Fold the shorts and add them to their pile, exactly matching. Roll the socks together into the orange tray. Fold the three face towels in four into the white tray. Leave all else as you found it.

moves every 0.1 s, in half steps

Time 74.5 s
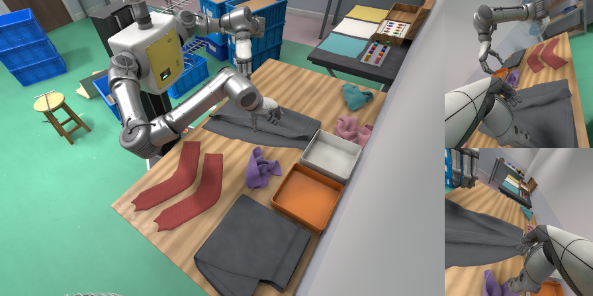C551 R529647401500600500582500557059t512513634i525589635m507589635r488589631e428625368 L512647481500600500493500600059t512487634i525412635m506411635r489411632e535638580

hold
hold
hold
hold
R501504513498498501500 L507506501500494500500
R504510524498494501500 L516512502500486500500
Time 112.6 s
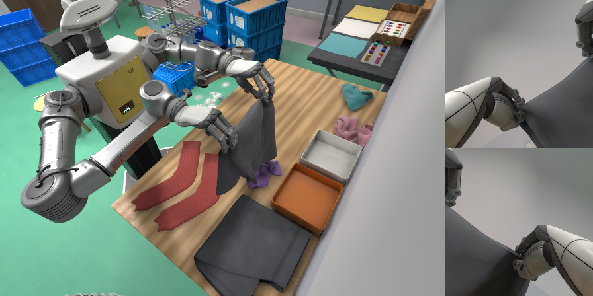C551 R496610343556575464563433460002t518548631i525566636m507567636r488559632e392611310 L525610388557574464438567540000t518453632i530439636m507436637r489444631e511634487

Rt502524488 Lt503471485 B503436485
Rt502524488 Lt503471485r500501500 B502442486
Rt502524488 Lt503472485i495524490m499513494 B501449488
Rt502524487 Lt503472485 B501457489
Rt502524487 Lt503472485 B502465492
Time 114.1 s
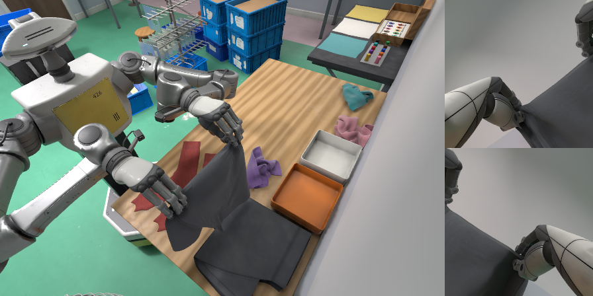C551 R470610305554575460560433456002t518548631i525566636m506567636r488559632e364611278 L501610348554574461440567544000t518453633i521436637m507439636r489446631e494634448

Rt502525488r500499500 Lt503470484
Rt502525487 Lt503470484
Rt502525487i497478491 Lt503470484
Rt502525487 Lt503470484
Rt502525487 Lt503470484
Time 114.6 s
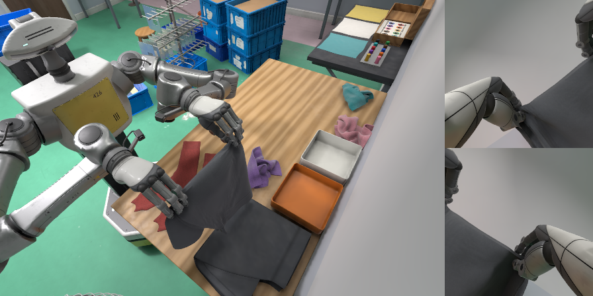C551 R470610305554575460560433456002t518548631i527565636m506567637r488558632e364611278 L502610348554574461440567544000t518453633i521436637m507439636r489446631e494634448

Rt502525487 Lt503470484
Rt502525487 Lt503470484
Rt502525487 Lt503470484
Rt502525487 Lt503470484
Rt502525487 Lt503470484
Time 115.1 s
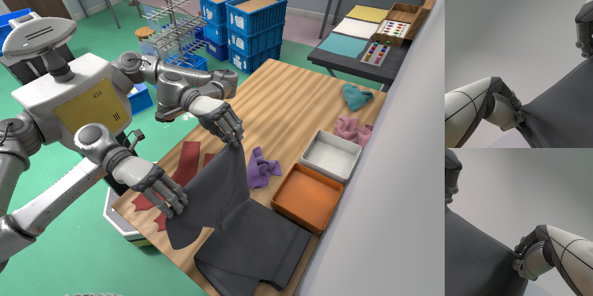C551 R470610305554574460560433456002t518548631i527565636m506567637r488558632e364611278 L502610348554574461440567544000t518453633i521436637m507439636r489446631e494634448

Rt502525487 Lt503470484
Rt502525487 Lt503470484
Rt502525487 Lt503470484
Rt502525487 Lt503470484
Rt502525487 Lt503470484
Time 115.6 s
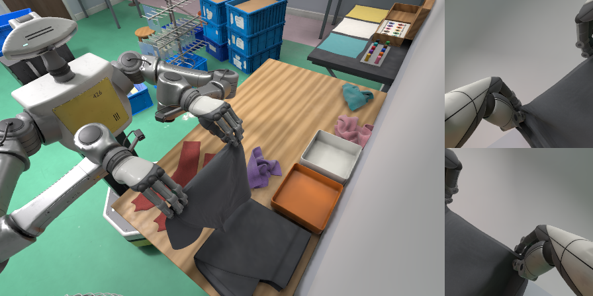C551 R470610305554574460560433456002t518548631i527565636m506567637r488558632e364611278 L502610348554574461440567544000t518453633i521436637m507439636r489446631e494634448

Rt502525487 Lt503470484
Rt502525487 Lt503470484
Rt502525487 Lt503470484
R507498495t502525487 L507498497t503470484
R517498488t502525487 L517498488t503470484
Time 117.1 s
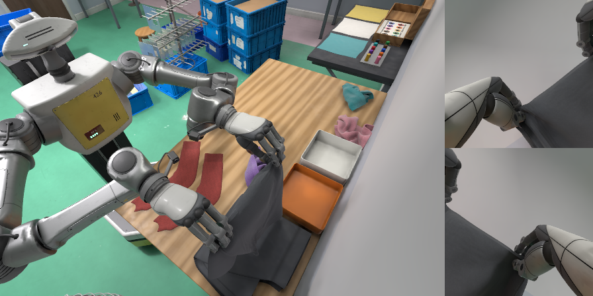C551 R496611288555573459559431457002t518548631i527565636m506567637r488558632e374614282 L527611331556573460441569543000t518453633i521436637m507439636r489446631e492633441

R537498471t502525487 L541500474497500499500t503470484e497492482
R534500472t502525487 L535500476t503470484
R533502475498500496500t502525487 L536502478t503470484
R533504475t502525487 L535504476498500496500t503470484
R533506475t502525487 L535504476t503470484
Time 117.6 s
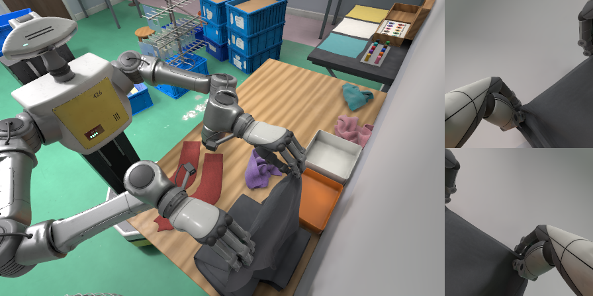C551 R506612280556572459558430457002t518548631i527565636m506567637r488558632e379616285 L538613324556572460442569542000t518453633i521436637m507439636r489446631e491631436

R532506473t502525487 L534506477t503470484
R533506475497500499500t502525487 L533506479t503470484
R531508476t502525487e526502515 L532508478t503470484
R529508477t502525487e527504517 L530508478t503470484
R527506477t502525487e528506519 L531508480t503470484
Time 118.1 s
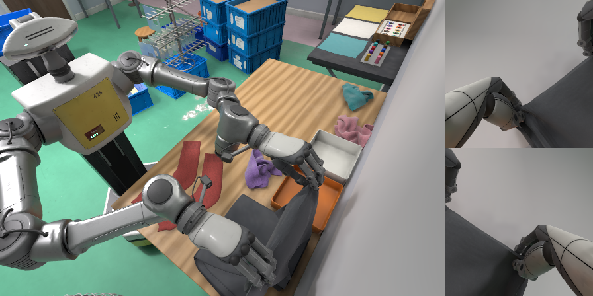C551 R514615274556571459558430458002t518548631i527565636m506567637r488558632e385616289 L546615318557572460442570542000t518453633i521436637m507439636r489446631e489631430

R526508480499500498500t502525487 L527506482497500499500t503470484
R523506482t502525487 L525506483t503470484
R519506483t502525487 L521506484t503470484
R518504486t502525487 L519504488499500498500t503470484
R514504487499500498500t502525487 L516502491t503470484
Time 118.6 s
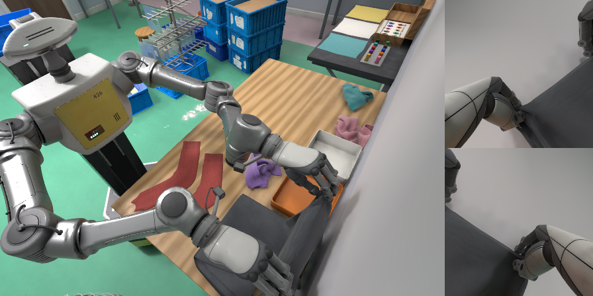C551 R521618269557571459558430458002t518548631i527565636m506567637r488558632e391618293 L553618313557571459442570542000t518453633i521436637m507439636r489446631e487631424

R511502491t502525487 L512500493499500498500t503470484
Rt502525487 L507500495t503470484
R500496500t502525487 Lt503470484
Rt502525487 Lt503470484
Rt502525487 Lt503470484
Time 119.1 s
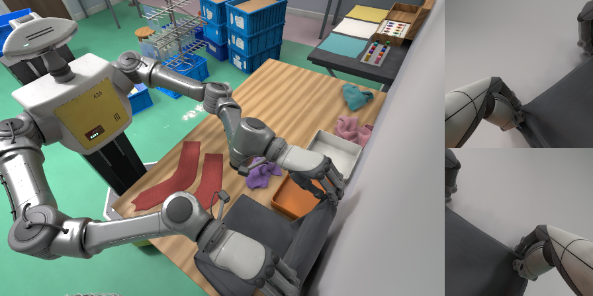C551 R524619267557571459557429458002t518548631i527565636m506567637r488558632e392619294 L556619311557571459443571542000t518453633i521436637m507439636r489446631e486631422

R496496502t502525487 Lt503470484
Rt502525487 Lt503470484
Rt502525487 Lt503470484
Rt502525487 L497496503t503470484
Rt502525487 Lt503470484
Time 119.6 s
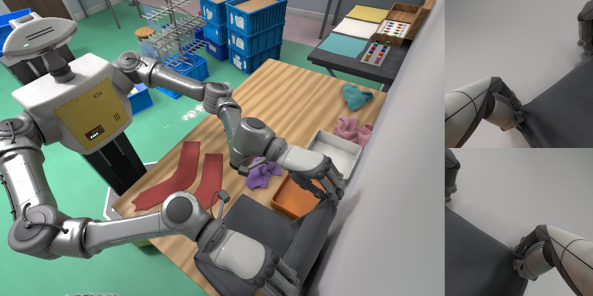C551 R524619267557571459557429458002t518548631i527565636m506567637r488558632e392619294 L556619311557571459443571541000t518453633i521436637m507439636r489446631e486631423

Rt502525487 Lt503470484
Rt502525487 Lt503470484
Rt502525487 Lt503470484
Rt502525487 Lt503470484
Rt502525487 Lt503470484
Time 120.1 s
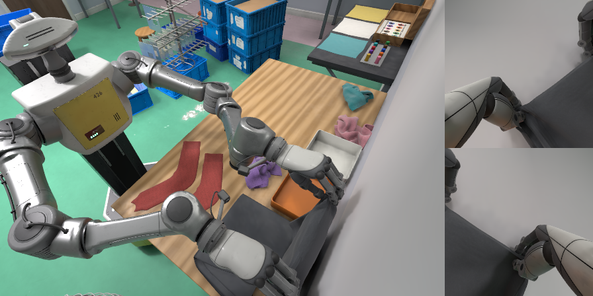C551 R524619267557571459557429458002t518548631i527565636m506567637r488558632e392619294 L556619311557571459443571541000t518453633i521436637m507439636r489446631e486631423

Rt502525487 Lt503470484
Rt502525487 Lt503470484
Rt502525487 Lt503470484
Rt502525487 Lt503470484
R496500502t502525487 L497498503t503470484
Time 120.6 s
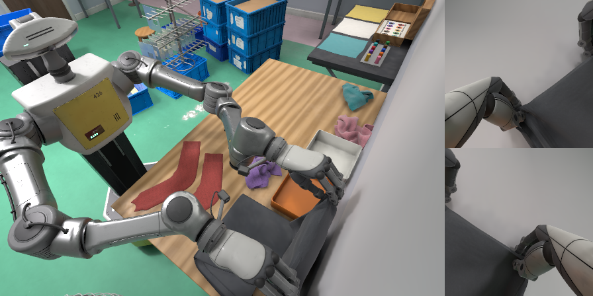C551 R524619267557571458557429458002t518548631i527565636m506567637r488558632e392619294 L556619311557571459443571541000t518453633i521436637m507439636r489446631e486631423

R496504502t502525487 L497504503t503470484
R497512503t502525487 L497512503t503470484
R495516504t502525487 L497518503t503470484e498508501
R495520504t502525487 L496520506t503470484
R495522504t502525487 L496520506t503470484
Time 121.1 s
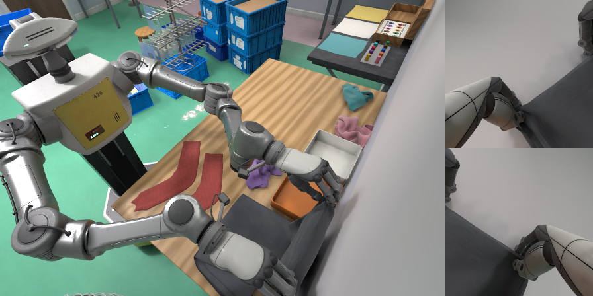C551 R523623267557571459557429458002t518548631i527565636m506567637r488558632e392621294 L555623312557571459443571541000t518453633i521436637m507439636r489446631e487633424

R493524505t502525487 L493522505t503470484
R492524506t502525487 L492524506t503470484
R490524507t502525487e497512499 L491526508t503470484
R487524510t502525487 L488526512t503470484
R481526512t502525487 L484526513t503470484
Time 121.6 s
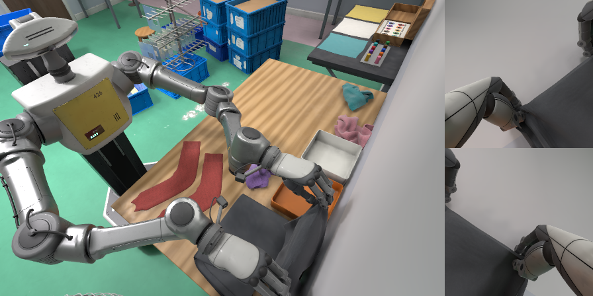C551 R522630269557571458557429458002t518548631i527565636m506567637r488558632e390625293 L554630313557571458443571541000t518453633i521436637m507439636r489446631e487638426

R478530514t502525487 L480528515t503470484
R478528514t502525487 L478530514t503470484
R478528514t502525487 L479530516t503470484
R476528515t502525487 L477530518t503470484
R477528517t502525487 L477528518t503470484
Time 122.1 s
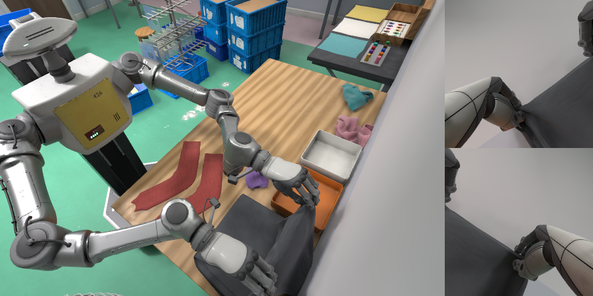C551 R516639273557571458557429458002t518548631i527565636m506567637r488558632e386631290 L548639317557571458443571541000t518453633i521436637m507439636r489446631e487645431

R477528517t502525487 L477528517t503470484e499520518
R477528517t502525487 L479526516t503470484
R475530517t502525487 L477530518t503470484
R473530518t502525487e484518494 L474530520t503470484
R472532521t502525487 L472530521t503470484
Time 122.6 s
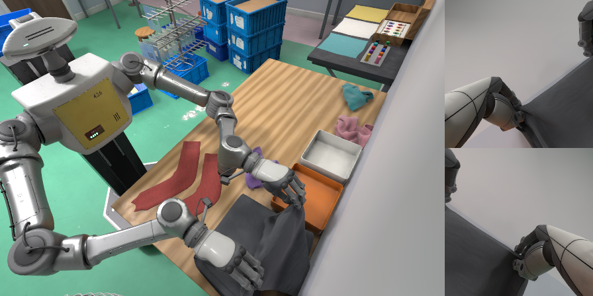C551 R510647277557571458557429458002t518548631i527565636m506567637r488558632e381637288 L542647321557571458443571541000t518453633i521436637m507439636r489446631e486652437

R470530522t502525487 L470530522t503470484
R470532522t502525487 L471532523t503470484
R469530520t502525487 L471532523t503470484
R470530522t502525487 L471528523t503470484
R472526521t502525487 L472528521t503470484e495520519
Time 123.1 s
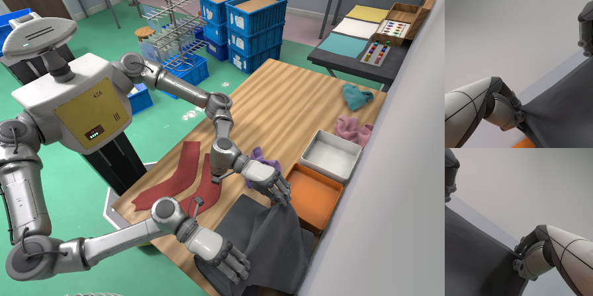C551 R503655282557571458557429458002t518548631i527565636m506567637r488558632e375643286 L535655327557570458443571541000t518453633i521436637m507439636r489446631e485660443

R474524520t502525487 L476526519t503470484
R477522517t502525487e488514498 L477522517t503470484
R479520516t502525487e490510498 L479518516t503470484
R481514512t502525487 L484516513t503470484
R486510508t502525487 L489510509t503470484
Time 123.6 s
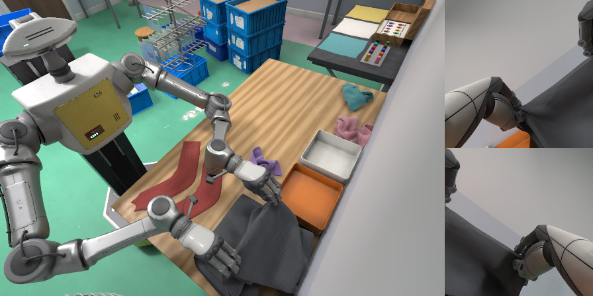C551 R498661286557571458557429458002t518548631i527565636m506567637r488558632e372647285 L530661330557571458443571541000t518453633i521436637m507439636r489446631e484664448

R493504503t502525487 L493504505t503470484
Rt502525487 Lt503470484
Rt502525487 Lt503470484
Rt502525487 Lt503470484
Rt502525487 L499496503t503470484
Rt502525487 Lt503470484e507486501
Rt502525487 Lt503470484e520458507
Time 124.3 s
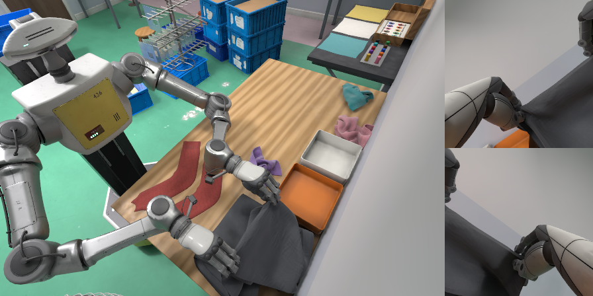C551 R497661286557571458557429458002t518548631i527565636m506567637r488558632e371647285 L529661330557571459443571542000t518453633i521436637m507439636r489446631e484664448

Rt502525487 L498498501t503470484e531436511
Rt502525487 Lt503470484e534422507
Rt502525487 Lt503470484e530420504
Rt502525487 Lt503470484e525420502
Rt502525487 Lt503470484e518434497
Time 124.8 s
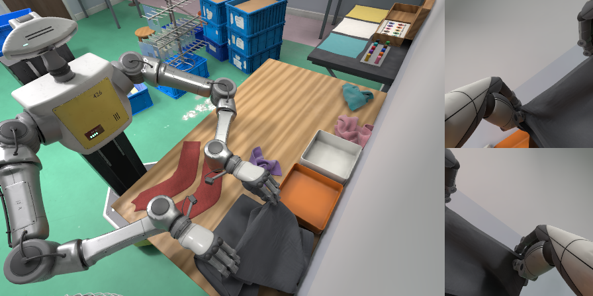C551 R497661286557571458557429458002t518548631i527565636m506567637r488558632e371647285 L529661330558570459443571541000t518453633i521436637m507439636r489446631e491645450

Rt502525487 L499496503t503470484
Rt502525487 Lt503470484
Rt502525487 Lt503470484
Rt502525487 Lt503470484
Rt502525487 Lt503470484
R495500504t502525487 L495500504t503470484
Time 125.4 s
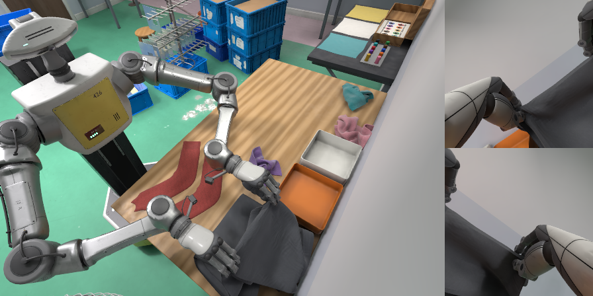C551 R497661286557571458557429458002t518548631i527565636m506567637r488558632e371647285 L529661330557571459443571541000t518453633i521436637m507439636r489446631e493641451

R490504507t502525487 L491502508t503470484
R485506511t502525487 L486506513t503470484
R480506513t502525487 L482508514t503470484
R479508516t502525487 L479510516t503470484
R477512517t502525487 L475512517t503470484e500506509
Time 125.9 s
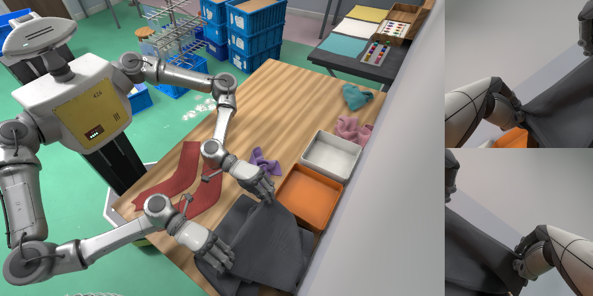C551 R494663289557571458557429458002t518548631i527565636m506567637r488558632e369649285 L526663333557571459443571541000t518453633i521436637m507439636r489446631e492643453

R475514517t502525487 L474512520t503470484
R474514520t502525487 L474512520t503470484
R473514518t502525487e488510498 L474514520t503470484
R473516518t502525487e488508498 L476516519t503470484
R475514517t502525487e488510498 L477516518t503470484
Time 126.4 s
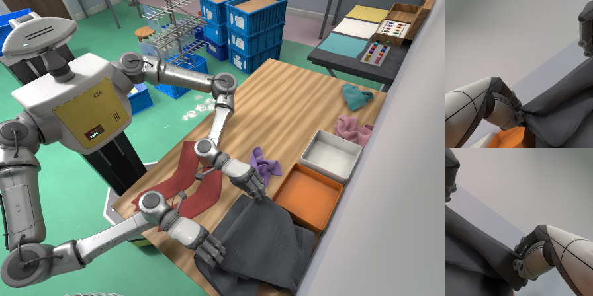C551 R487668294557571458557429458002t518548631i527565636m506567637r488558632e365652284 L519668338557571459443571541000t518453633i521436637m507439636r489446631e492645456

R477514517t502525487e489512500 L477514517t503470484
R479516516t502525487 L479516516t503470484
R480516515t502525487 L480516515t503470484
R480518515t502525487 L480520515t503470484
R480522515t502525487 L480522515t503470484
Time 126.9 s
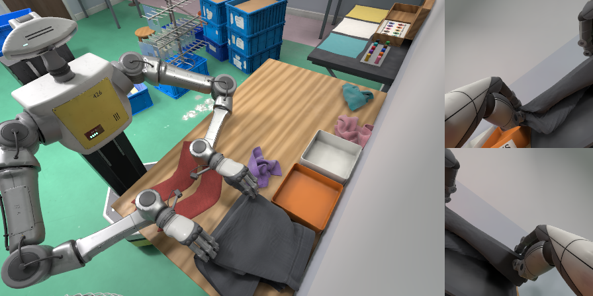C551 R482673298557571459557429458002t518548631i527565636m506567637r488558632e362656285 L514673342557571459443571541000t518453633i521436637m507439636r489446631e491649459

R481524512t502525487 L480522515t503470484e496512506
R481522512t502525487 L482522514t503470484e497510503
R483520512t502525487 L483522512t503470484
R485520511t502525487 L485522511t503470484
R487516510t502525487 L487516510t503470484
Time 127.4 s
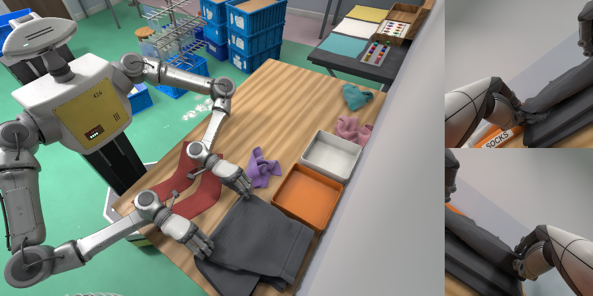C551 R478679300557571458557429458002t518548631i527565636m506567637r488558632e359660286 L510679345557571459443571541000t518453633i521436637m507439636r489446631e490652461

R488514507t502525487e496504502 L491512508t503470484
R492508506t502525487 L493508505t503470484
Rt502525487 Lt503470484
Rt502525487 Lt503470484
Rt502525487 Lt503470484
Rt502525487 Lt503470484
Rt502525487 Lt503470484
Rt502525487 Lt503470484
Rt502525487 Lt503470484
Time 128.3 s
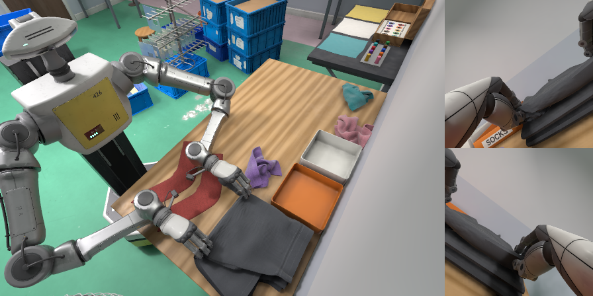C551 R477680301557571458557429458002t518548631i527565636m506567637r488558632e358661286 L509680345557571459443571541000t518453633i521436637m507439636r489446631e489654462

Rt502525487 Lt503470484
Rt502525487 Lt503470484
R498500501t502525487 L497500503t503470484
R496500502t502525487 L495502504t503470484
R493502503t502525487 L493504505t503470484
R491504504t502525487 L493504505t503470484
R492504506t502525487 L492504506t503470484
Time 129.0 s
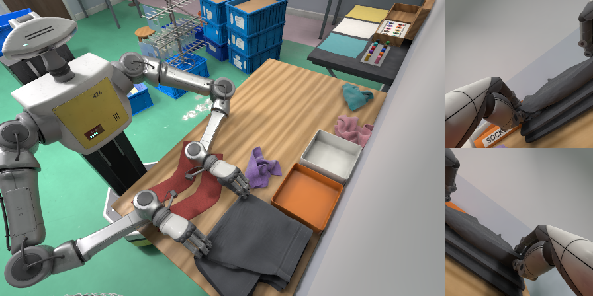C551 R476681302557571458557429458002t518548631i527565636m506567637r488558632e358662286 L508681346557571459443571541000t518453633i521436637m507439636r489446631e489655462

R492504506t502525487 L492504506t503470484
R492504506t502525487 L492506506t503470484
R492502506t502525487 L493504505t503470484
R493500505t502525487 L495502504t503470484
Rt502525487 Lt503470484
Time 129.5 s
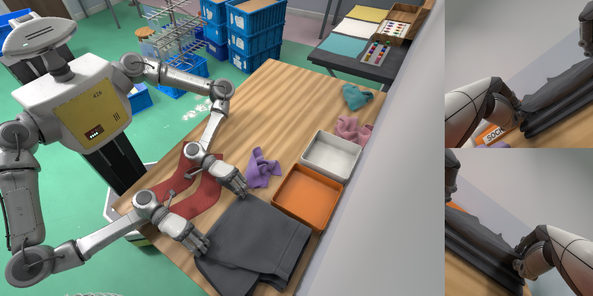C551 R474682303557571458557429458002t518548631i527565636m506567637r488558632e357663286 L506682347557571459443571541000t518453633i521436637m507439636r489446631e489656463

Rt502525487 Lt503470484
Rt502525487 L499500503t503470484
Rt502525487 Lt503470484
Rt502523489i495481492m500487494 Lt503472486i500524490m499511495
Rt502521491i495482493 Lt501482492i501519492m499507496r500497500
Rt502519491i496482493m500488495 Lt499499499i502507497m499502498r500493500
Rt500511496i498487496m499490496r500501500 Lt499507501i500501498m500499499r500492500
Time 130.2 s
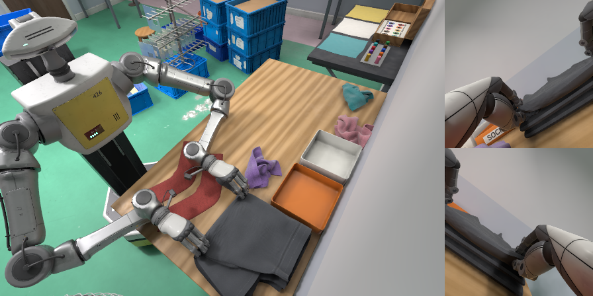C551 R474682303557571458557429458003t518547632i525565636m507567637r488558632e357663286 L507682347557571459443571541001t518455633i525437636m506438636r489442631e489656463

Rt499498501i500493499m500494498r500503500 Lt499508502r500493500
Rt498492502i500497499m500495498r500504500 L496498502t499506501r500497500
Rt498491502i500499499m500498499r500505500 Lt499507501i499500500m500499500r500498500
R498498501t499493501 Lt499507501
Rt499494501i500502500m500501500r500503500 Lt499508501i500498500m499497500r500497500
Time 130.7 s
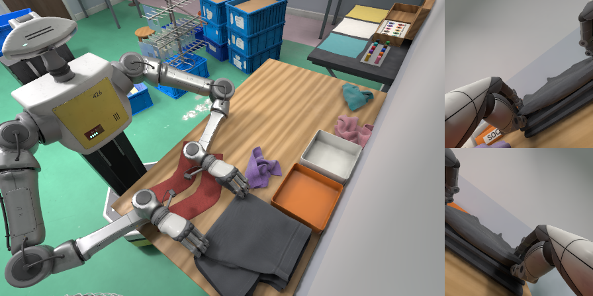C551 R474682303557571458557429458012t516536635i525563635m507564635r488564632e357663286 L506682347557571459443571541009t517461634i524436635m507436636r489436631e489656463

Rt499496500i500502500m500502499 L499498503t499508501i500498500
Rt499496500i500503500m500502500r500502500 Lt498509501i500497500m500498500r500497500
R499496503t499496500i500503500m500503500r500503500 L498498501t498510501i500497500m500498500r500498500
L498498501
Rt500498500 Lm500499500
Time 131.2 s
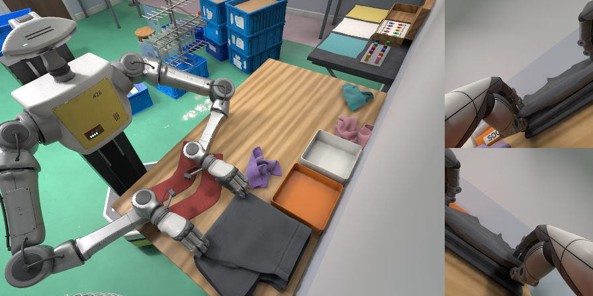C551 R474682303557571458557429458020t515531635i525567635m507567635r488568632e357663286 L506682347557571459443571541017t516466634i525432635m506433635r489433631e489656463

R498498501i500502500m500502500r500502500 Lt498510501i500498500m500498500r500498500
Rt500501499 Li500499500
R496496502t500500499i500503500m500503500r500503500 L499496503t499508500i500498500m500497500r500497500
Rt500499500 Lt500498500
R496494502t500497500i500503500m500503500r500503500 L496494502i500497500m500496500r500496500
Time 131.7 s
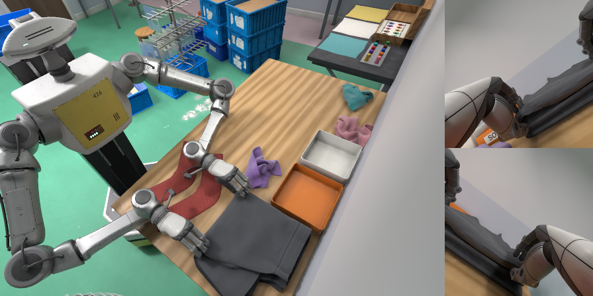C551 R474682303557571458557429458024t515531634i525570635m507571635r488571632e357663286 L506682348557571459443571542028t514474635i525430635m506430636r488429631e489655463

R495494504 L494494502t501496500
R493492505t500497500i500503500m500503500r500503500 L492492506t500500499i500497500m500497500r500497500
R491490508501500502500i500503500m500503500 L490490507501500502500i500497500m500498500r500498500
R489488509502500504500t500498500i500503500m500503500r500503500 L486488508502500504500t500501500i500498500e504488500
R487486510503500503500t499497500i500503500m500503500r500503499 L485486511502500504500t500503500i500497500m500497500r500497500
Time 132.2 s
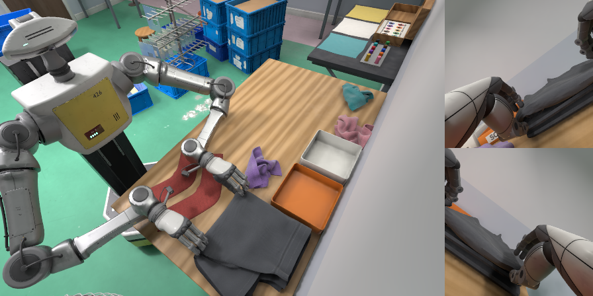C551 R472680305556572459558431458032t515527634i525575635m507575635r488575632e356662286 L504680349556572459442569542031t515473634i525425635m506426636r488425631e489654464

R485486511503500503500 L485484511503500503500r500497500
R483484512502500504500t499496500i500503500m500503500r500503500 L485482511503500503500t499504500i500497500m500496500r500496500
R483480512502500506500e500484491 L486480513504500505500t500502500m500498500r500498500
R481474511506500508500t499497500i500503500m500503500r500503500e502476488 L485476515506500508500t499503500i500497500m500497500r500497500
R478468510509500511500e502472488 L486468517507500512500
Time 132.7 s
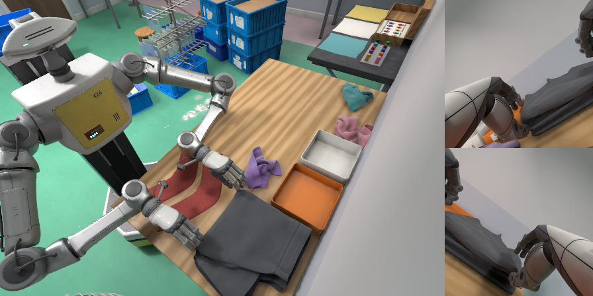C551 R468675307552576462562435455041t514522634i525579635m507579635r488580631e356659284 L500675352552576462438564545040t514478634i525421635m506421636r488420631e490651465

R475460508511500515500t499497500i500503500m500503500r500503500e501468487 L485460520511500515500t499503500i500496500m500497500r500497500
R474454505512500519500e502460484 L484454524514500518500i500498500
R472448506515500520500t499496500i500504500m500503500r500504500e505450482 L484448524515500520500t499503500i500497500m500497500r500497500
R470446506517500523500t500498500i500502500r500502500 L485444526516500521500
R469444505517500523500t499497500i500503500m500503500r500503500 L486444528518500523500t499504500i500497500m500496500r500496500
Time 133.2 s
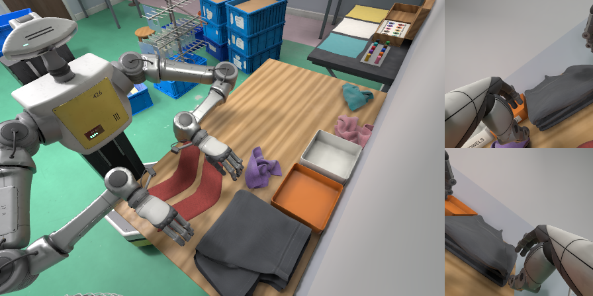C551 R460664309538589473572453448049t513518634i525583635m507583635r488584631e356648280 L496663359538588472428547552048t513481634i525417635m506417636r488416631e493640467

R471444504517502523500 L488446527518500523500t500502500m500498500r500498500
R473448503516502521500t499497500i500503500m500504500r500504500 L489450524516500521500t499503500i500497500m500497500r500497500e508436503
R477456503512500519500m500502500r500502500 L489458520514500518500m500499500
R482466503511500515500t499497500i500504500m500503500r500503500 L492466517513500514500t499504500i500496500m500497500r500496500
R488474503507500512500 L494474511509500511500
